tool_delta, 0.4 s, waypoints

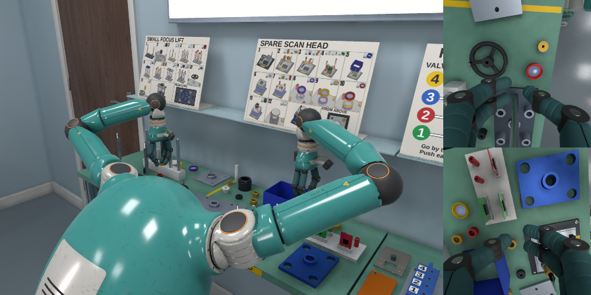R 265 484 912, 6 100 -6, -76 0 -65, 13, tips 0 -15 144, 12 15 146, -12 15 146. L -239 495 1207, 1 100 -1, -65 0 -76, 14, tips 0 16 146, 12 -15 147, -12 -15 147. Base. Camera 651, 0 34 94, 100 0 0

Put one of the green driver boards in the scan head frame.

R520472560502491484496t500503500i500496500m500497500 L500500500500500500499t500500500i500500500m500500500 B500500500
